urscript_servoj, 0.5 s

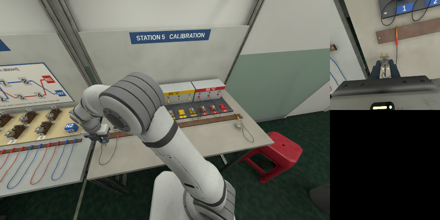R joints -68 33 94 0 53 59, 275 525 73, 0 0 -100, 16 -99 0, 25. Torso joints 405. Base. Head 5 46. Camera 3 158 637, 69 6 -72, 9 -100 0
servoj([-1.1810, 0.5757, 1.6458, 0.0022, 0.9182, 1.0223])
rq_move(198)
set_torso([0.405])
set_base([0.000, 0.000, 0.0000])
set_head([0.0894, 0.8080])

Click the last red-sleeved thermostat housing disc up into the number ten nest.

servoj([-1.0584, 0.4914, 1.3846, 0.0012, 1.2599, 0.8374])
rq_move(223)
set_base([0.000, 0.000, 0.0005])
